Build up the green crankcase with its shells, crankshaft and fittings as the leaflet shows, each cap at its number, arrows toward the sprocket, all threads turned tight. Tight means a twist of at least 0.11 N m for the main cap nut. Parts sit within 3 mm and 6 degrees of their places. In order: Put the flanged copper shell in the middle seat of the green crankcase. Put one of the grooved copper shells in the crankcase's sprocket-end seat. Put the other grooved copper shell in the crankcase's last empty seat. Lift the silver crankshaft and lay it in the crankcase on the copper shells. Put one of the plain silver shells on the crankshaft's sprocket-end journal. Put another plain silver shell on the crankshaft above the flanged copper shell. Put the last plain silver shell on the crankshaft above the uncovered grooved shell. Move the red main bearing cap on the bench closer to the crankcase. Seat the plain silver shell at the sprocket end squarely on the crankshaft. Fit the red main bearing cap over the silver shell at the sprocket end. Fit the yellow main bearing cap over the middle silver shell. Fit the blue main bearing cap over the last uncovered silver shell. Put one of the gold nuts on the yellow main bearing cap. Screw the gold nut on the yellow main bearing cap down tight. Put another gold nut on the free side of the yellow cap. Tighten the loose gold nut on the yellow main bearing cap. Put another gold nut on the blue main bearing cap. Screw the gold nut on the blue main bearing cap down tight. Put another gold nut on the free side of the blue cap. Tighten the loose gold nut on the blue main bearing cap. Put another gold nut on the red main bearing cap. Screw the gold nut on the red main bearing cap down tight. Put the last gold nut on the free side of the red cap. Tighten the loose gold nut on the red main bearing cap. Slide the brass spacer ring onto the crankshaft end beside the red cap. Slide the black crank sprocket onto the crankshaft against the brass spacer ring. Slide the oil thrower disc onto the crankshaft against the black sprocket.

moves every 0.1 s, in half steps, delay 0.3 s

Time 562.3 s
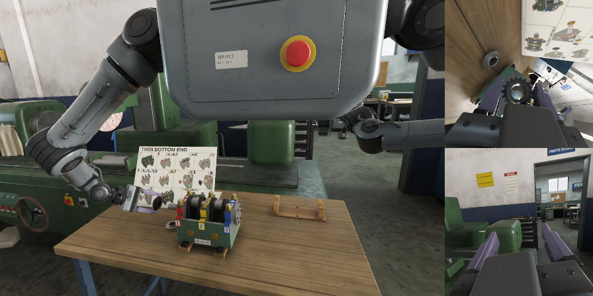C516 R606519476513481597598490485080e647524354 L430610457582544536523416550056e398530381

hold
L498498502500500500500
hold
L500500500
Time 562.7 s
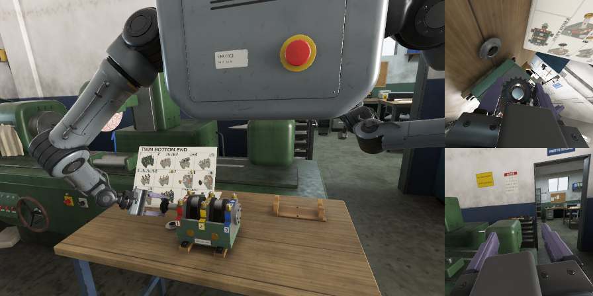C516 R606519476513481597598490485080e647524354 L436612455585540535517418554056e399531381

L504500499
L508498499
L510498499
L510498497
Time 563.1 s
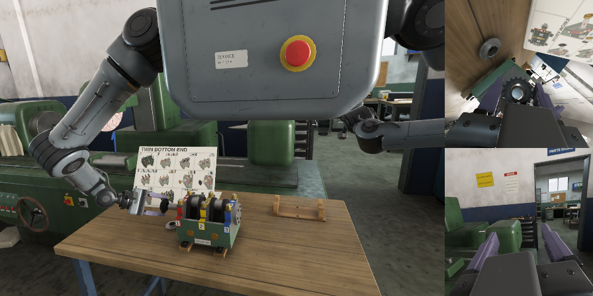C516 R606519476513481597598490485080e647524354 L436612455585541535517418555056e399531381

L511498495
L511500495
L510500497
L510498499
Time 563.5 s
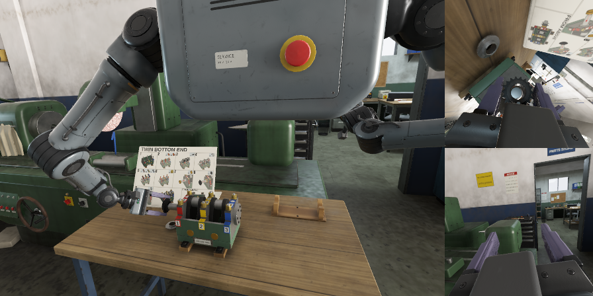C516 R606519476513481597598490485080e647524354 L438612454584541535517418555056e400532379

L510498497
L510498497
L510498497
L508498497
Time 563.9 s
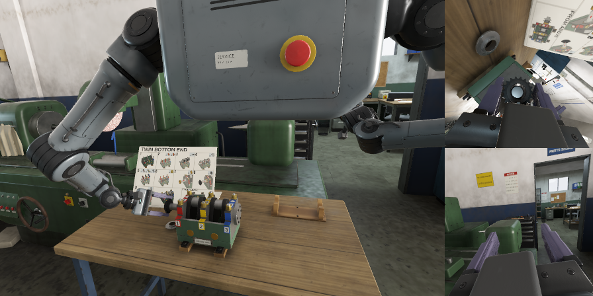C516 R606519476513481597598490485080e647524354 L441612454584541535517418555056e401532377

L508498497
L510498497
L510498497
L510498497
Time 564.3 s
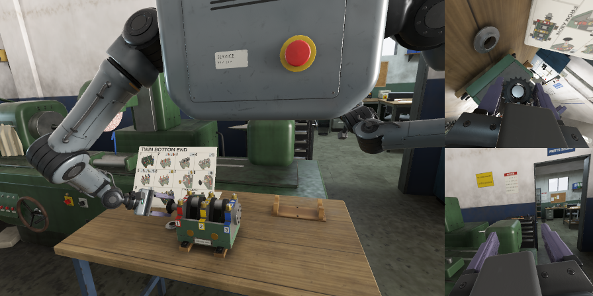C516 R606519476513481597598490485080e647524354 L442612453584541535517418555056e402533376

L510498497
L510498497
L510498497
L510498497
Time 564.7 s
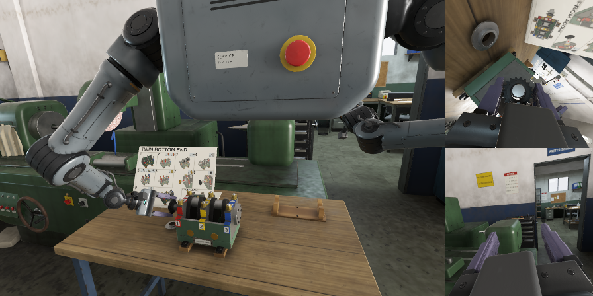C516 R606519476513481597598490485080e647524354 L445612452584541535517418555056e402533374

L508498497
L508498497
L510498497500500498500
L512498498
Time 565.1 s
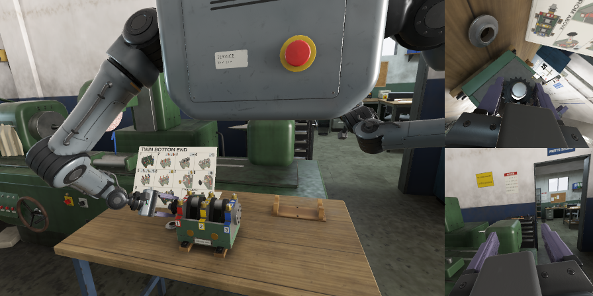C516 R606519476513481597598490485080e647524354 L447612452584541535517418555056e404534372

L510498497
L508498497
hold
L502498500
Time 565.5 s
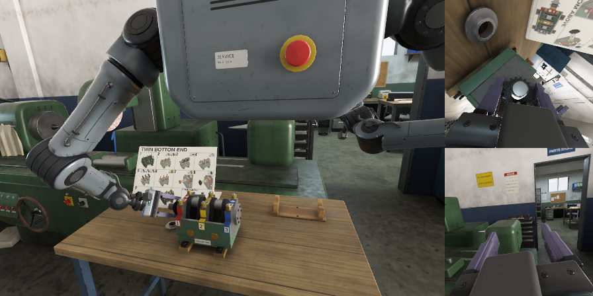C516 R606519476513481597598490485080e647524354 L449612451585541535517418555056e404535372

hold
hold
hold
hold
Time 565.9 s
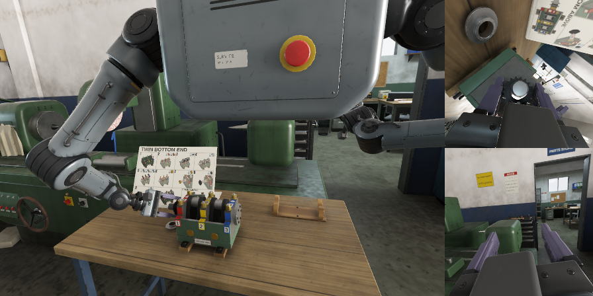C516 R606519476513481597598490485080e647524354 L449612451584541535517418555056e405535371

hold
L500500500500500500520
L500502500
hold
L498502500
L498502500
L496500499
L485492494
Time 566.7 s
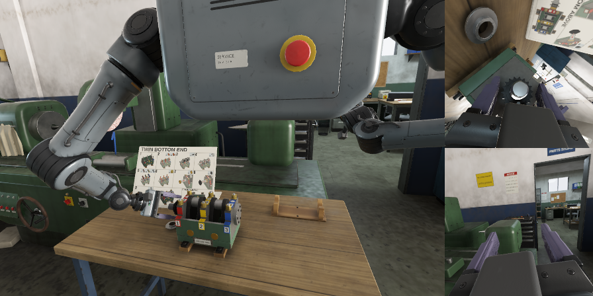C516 R606519476513481597598490485080e647524354 L449612451584541535517418555075e405535371

L470486486
L464484481504504503500
L466486481511508508500
L474490482524514515500
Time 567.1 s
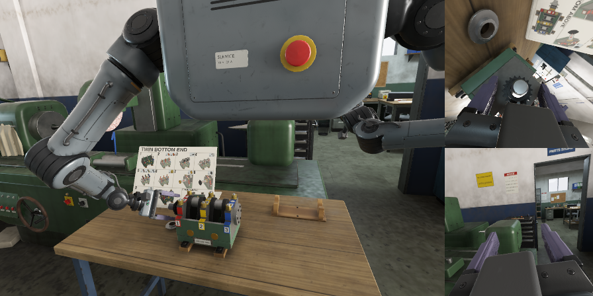C516 R606519476513481597598490485080e647524354 L447611450584541535517418555076e404534371

L480496481537524523500
L488504484546532530500
L493508491550536533500
L501510492552538533500
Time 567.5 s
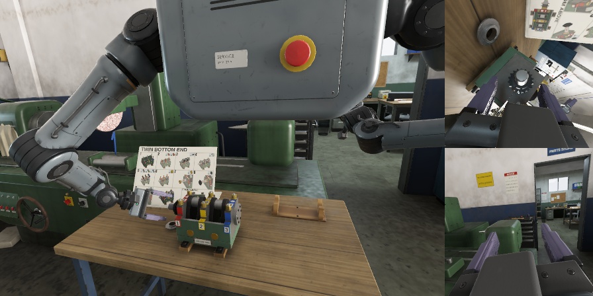C516 R606519476513481597598490485080e647524354 L440609446584543534528413541076e400529369

L503510494552540533500
L505512495550542531500
L504512497550544531500
L506514497550544531500
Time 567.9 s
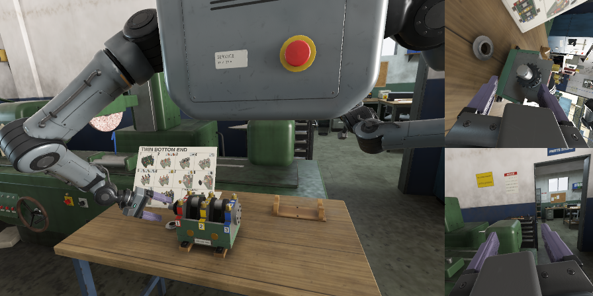C516 R606519476513481597598490485080e647524354 L439611444580553529558419488076e394522369

L508516501549546529500
L507518505547548528500
L504518513547548526500
L505522523547550524500
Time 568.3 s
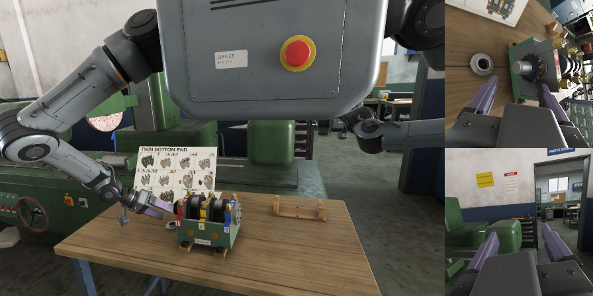C516 R606519476513481597598490485080e647524354 L440613443576560525562443446076e391518371

L504528533543548524500
L502532549536542521500
L498534558526532516500
L497528556515518510500
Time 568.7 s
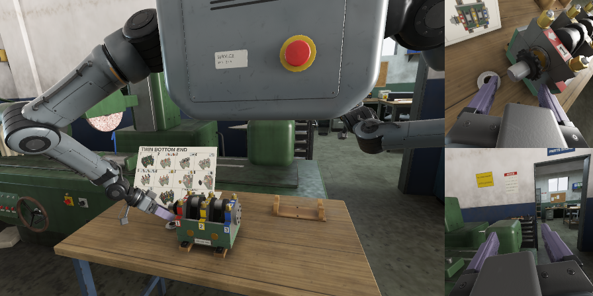C516 R606519476513481597598490485080e647524354 L442618447572567519542480411076e388516379

L497520542505508505500
L499510520502502502500
hold
hold
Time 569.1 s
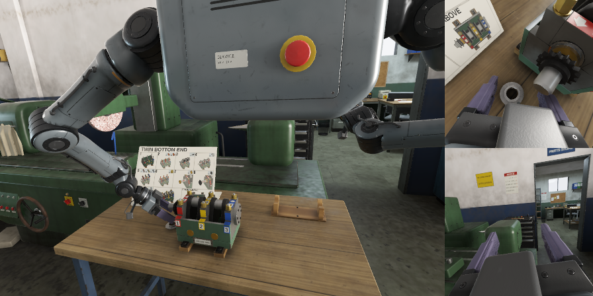C516 R606519476513481597598490485080e647524354 L442625459569570517524500403076e390520393

hold
L498508498500510500500
L499516496500518500500
L500526498500514500500
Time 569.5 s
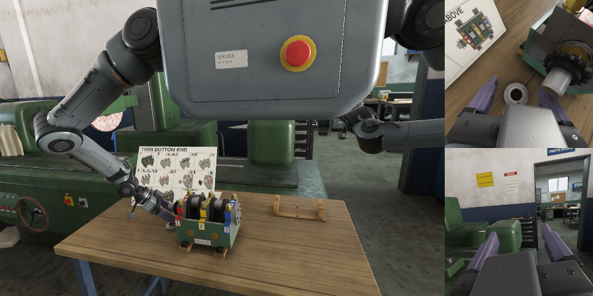C516 R606519476513481597598490485080e647524354 L442626460569571517524500403076e391521395

L501536496500510500500
L501540494
L498532500
L500518500
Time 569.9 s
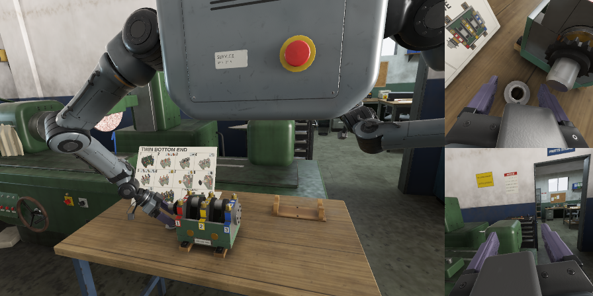C516 R606519476513481597598490485080e647524354 L442631459570571509513500401076e394524402

hold
hold
hold
L500500500500500500460
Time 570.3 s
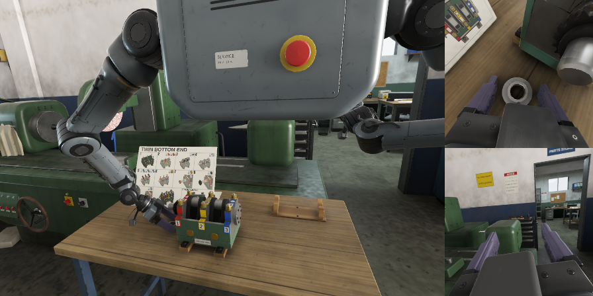C516 R606519476513481597598490485080e647524354 L442636459570571509512500401076e397527405

L500500500500500500460
L500500500498500500460
hold
L500500500500500500460
L500500500502500500490
L500490500500500500490
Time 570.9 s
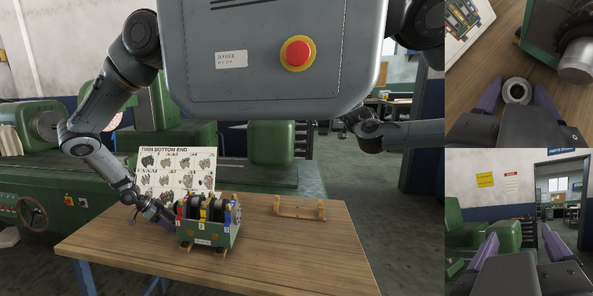C516 R606519476513481597598490485080e647524354 L442636459570571508512500401055e397527405

L500474500500500500490
L492466501496496499500
L480470499490488497500
L472476496481474491500
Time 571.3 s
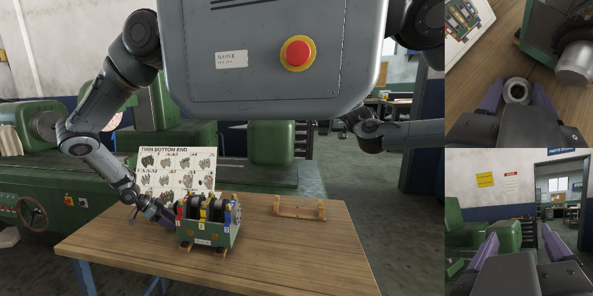C516 R606519476513481597598490485080e647524354 L442634459570571509512500401055e397527404

L468478496468458486500
L470482496458448480500
L474484497454446478500
L476486497452446478500
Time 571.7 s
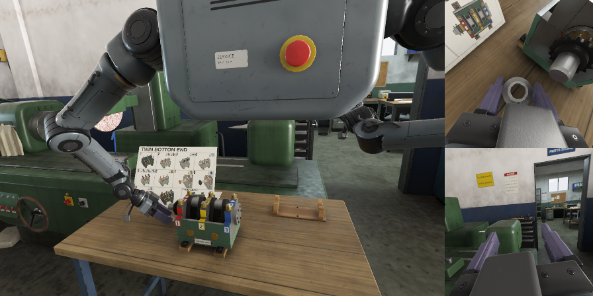C516 R606519476513481597598490485080e647524354 L436628458572568512531483406055e393523400

L478486497451446475500
L478488497449448473500
L480488497449450473500
L484488498447452471500
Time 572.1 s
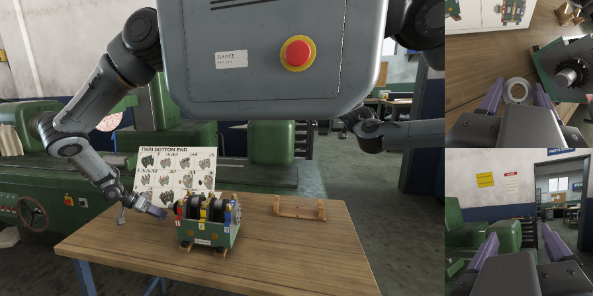C516 R606519476513481597598490485080e647524354 L430624458577561520558446439055e394525395

L484488496448452469500
L488484498448454469500
L494480497446456467500e505504495
L503476496446458467500e496498483
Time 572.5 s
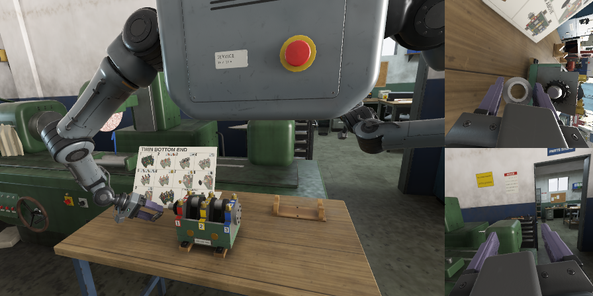C516 R606519476513481597598490485080e647524354 L427622457580554525558420484055e396528395

L513472496448462467500e496498467
L529466496457470472500e500504454
L543464497470480480500e507510442
L541474495483490488500
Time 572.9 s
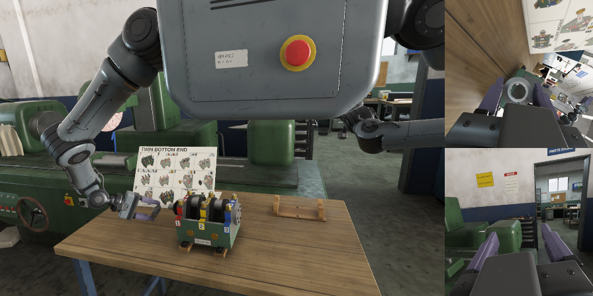C516 R606519476513481597598490485080e647524354 L426617457583545532534413535055e397529393

L531494496
L516504498
L508502499
hold
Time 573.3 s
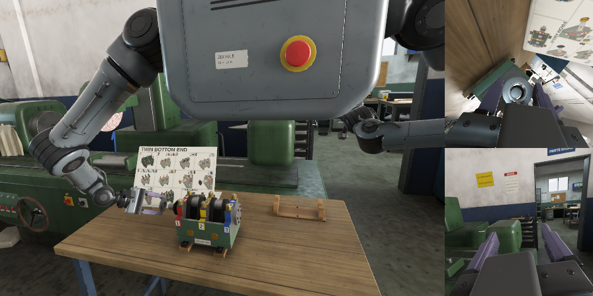C516 R606519476513481597598490485080e647524354 L435612455585541534517419556055e399531382

L498500500500498500500
hold
L500500500
L502500500
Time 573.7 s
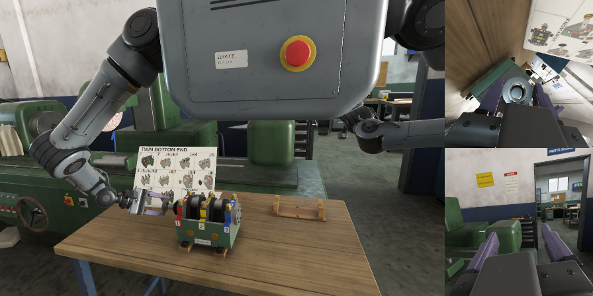C516 R606519476513481597598490485080e647524354 L436612455584541535517418555055e399532381

L506502499
L510502497
L511502495
L510500497
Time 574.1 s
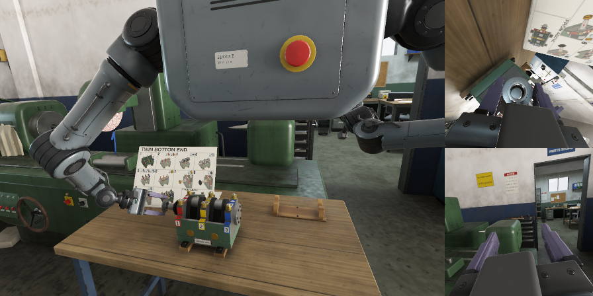C516 R606519476513481597598490485080e647524354 L436612455584541535516418555055e400532380

L510498497
L508500497
L509500495
L512500498
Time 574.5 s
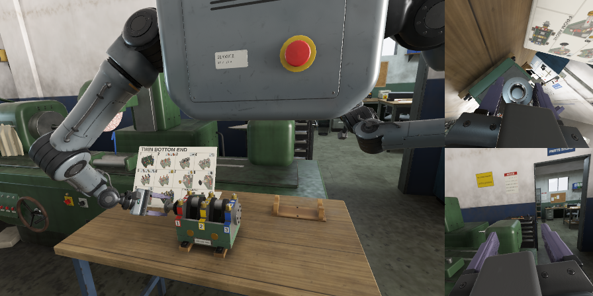C516 R606519476513481597598490485080e647524354 L438612455584541535517418555055e401533379

L514500498
L512502498
L512502500
L512502500
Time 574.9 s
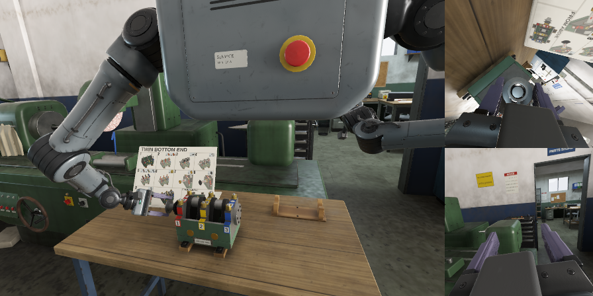C516 R606519476513481597598490485080e647524354 L440612454584541535516418555055e401533377

L514502498
L514502498
L514502500
L512502500
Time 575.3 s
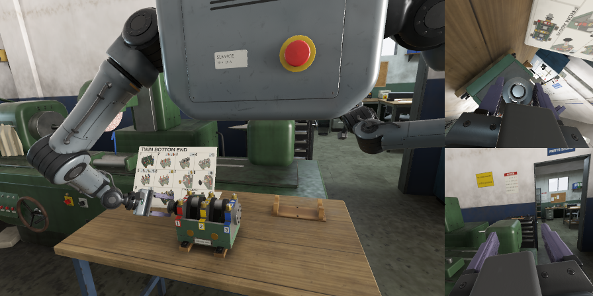C516 R606519476513481597598490485080e647524354 L442612453584541535516418555055e402533376

L512502500
L500500502
hold
hold
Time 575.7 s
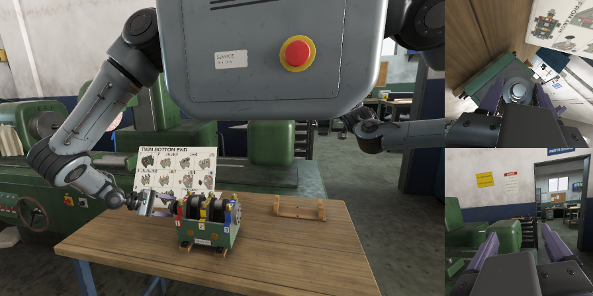C516 R606519476513481597598490485080e647524354 L445612452584541535516418555055e403534374

hold
hold
hold
L500502502500500500514
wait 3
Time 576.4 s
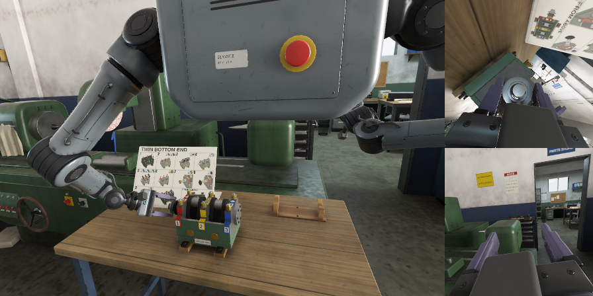C516 R606519476513481597598490485080e647524354 L444612452584541535516418555055e403534374

L500502502
hold
L494498497
L483492492
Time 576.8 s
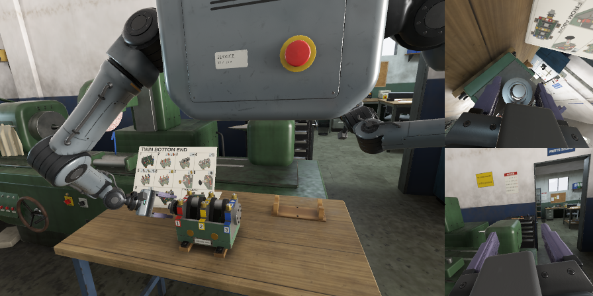C516 R606519476513481597598490485080e647524354 L444612453584541535516418555069e403534375

L467482488
L456472482
L450466479
L452460480
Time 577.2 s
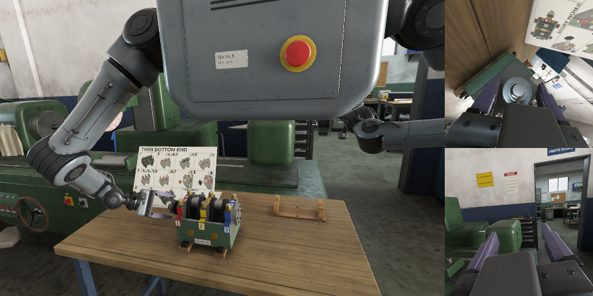C516 R606519476513481597598490485080e647524354 L442611452584541535516418555069e401532374

L460460483e470460486
L471468488e473462490
L483478494
hold
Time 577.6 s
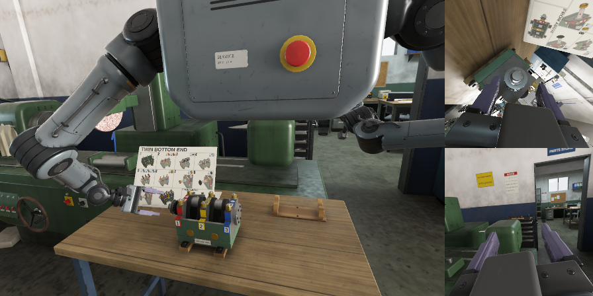C516 R606519476513481597598490485080e647524354 L432604448584541535517418555069e397527371

hold
hold
L500500500
hold
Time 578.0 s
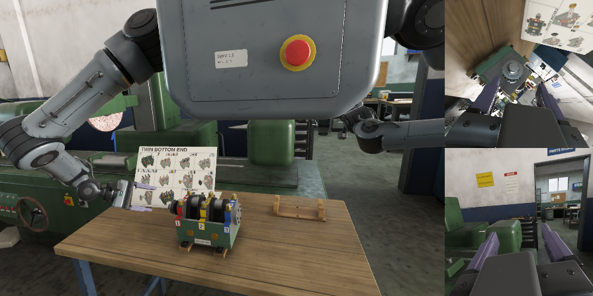C516 R606519476513481597598490485080e647524354 L428599446584541535517418555069e394522369

hold
hold
hold
hold
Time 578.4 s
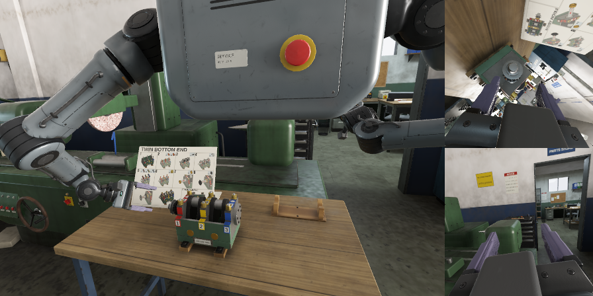C516 R606519476513481597598490485080e647524354 L428599446584541535516418555069e394522369

hold
hold
hold
hold
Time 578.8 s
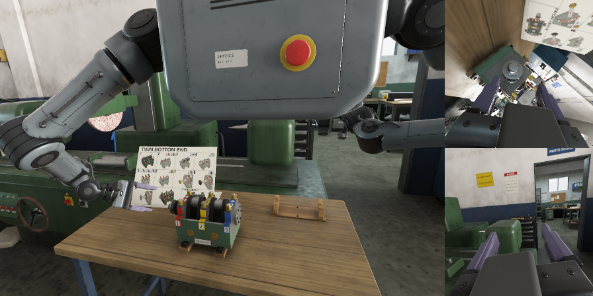C516 R606519476513481597598490485080e647524354 L428599446584541535516418555069e394522369

done
